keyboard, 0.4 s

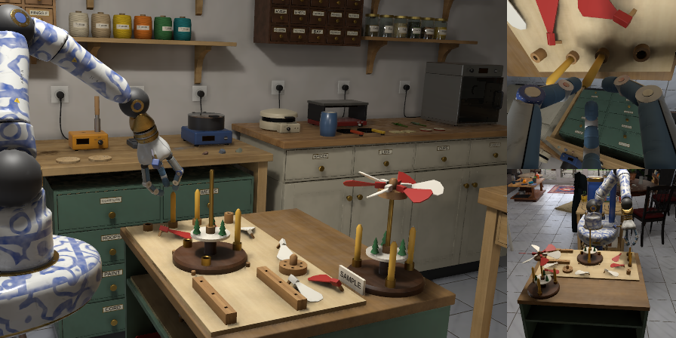R -217 392 1486, 28 92 29, -93 19 31, 29, tips 0 -23 147, 20 11 147, -20 11 146. Base. Camera 519, 1 22 98, 100 -4 0

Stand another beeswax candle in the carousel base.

> d10 f32 w9 x2 index -1 -1 0 middle 1 -1 0
